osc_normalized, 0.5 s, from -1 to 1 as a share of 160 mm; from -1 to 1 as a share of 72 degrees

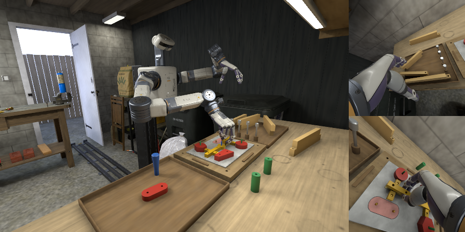R 571 -308 63, 0 1 -100, 93 -36 0, 11, tips 15 33 124, 24 58 126, 6 59 125, -10 43 56, -22 42 51. L 528 46 314, 0 0 -100, -100 0 0, 96, tips 15 12 123, 21 -106 124, 4 -106 125, -13 -107 122, -28 -104 102. Base. Camera 695 -1107 384, -43 87 -24, 90 44 -4

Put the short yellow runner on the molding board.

[0.000, 0.001, -0.064, 0.000, 0.000, 0.000, 1.00, 0.000, 0.000, 0.000, 0.000, 0.000, 0.000, 0.000, 0.000, 0.000, 0.000, 0.000, 0.000, 0.000, 0.000, 0.000, 0.000, 0.000, 0.000, 0.000, 0.000, 0.000, -1.00, 0.000, 0.000, 0.000, 0.000, 0.000, 0.000, 0.000, 0.000, 0.000, 0.000, 0.000, 0.000, 0.000, 0.000, 0.000, 0.000, 0.000, 0.000]
